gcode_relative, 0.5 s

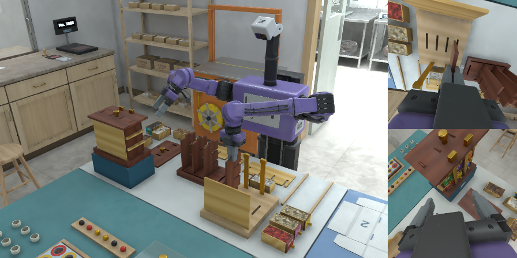R 455 -388 326, 51 -44 -74, -66 -75 0, 94. L 502 64 234, 0 0 -100, -1 -100 0, 8. Base. Camera 1616 731 1009, -71 -55 -44, -60 80 -3

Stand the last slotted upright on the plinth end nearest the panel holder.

T2 G91 G1 X-75.4 Y-81.6 Z-8.7 A0.0 B0.0 C0.0 S0.0
